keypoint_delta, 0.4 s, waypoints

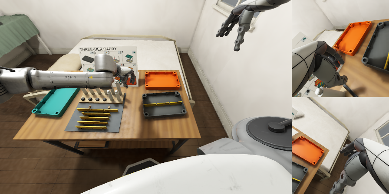R 323 184 433, 0 100 0, 1 0 100, 104, tips 9 -10 133, 25 112 135, 6 113 135, -11 113 131. L -104 468 473, 2 100 1, -51 2 -86, 33, tips 14 -26 134, 26 -76 135, 7 -75 135, -11 -44 71. Base. Head -17 52. Camera 626, 0 79 62, 100 0 0

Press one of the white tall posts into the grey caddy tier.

R500500500500500500500500500i500500500m500500500r500500500 L416467526490499507503500486t500500500i500500500m500500500r500501500 B500500500
